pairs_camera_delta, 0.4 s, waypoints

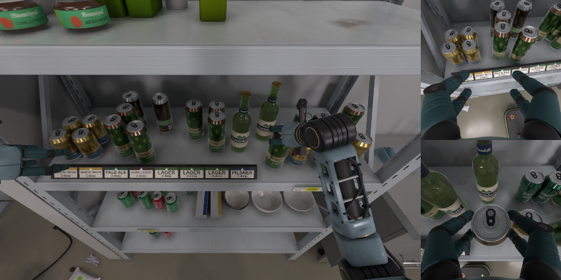R 235 -14 586, 0 0 100, 100 0 0, 53, tips 19 -34 130, 19 35 131, -19 36 131, -19 -36 131. L -397 43 446, 11 1 99, 99 10 -11, 71, tips 19 43 131, 19 -44 131, -19 -43 131, -19 44 131. Base. Head 0 45. Camera 556, 0 -70 -71

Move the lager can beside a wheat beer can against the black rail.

R: position x=-7 y=-18 z=-20 rotation rx=-0.4 ry=+0.0 rz=+0.0 grip=-15 thumb thumb_x=+0 thumb_y=+17 thumb_z=-3 index index_x=+0 index_y=-27 index_z=-7 middle middle_x=+0 middle_y=-28 middle_z=-7 ring ring_x=+0 ring_y=+28 ring_z=-7 | L: position x=+0 y=+0 z=-1 rotation rx=+0.0 ry=+0.0 rz=+0.0 grip=+1 thumb thumb_x=+0 thumb_y=+0 thumb_z=+0 index index_x=+0 index_y=+0 index_z=+0 middle middle_x=+0 middle_y=-1 middle_z=+0 ring ring_x=+0 ring_y=+0 ring_z=+0 | base forward=+0 left=+0 turn_left=+0.0 | head pan=+0.1 tilt=+0.0
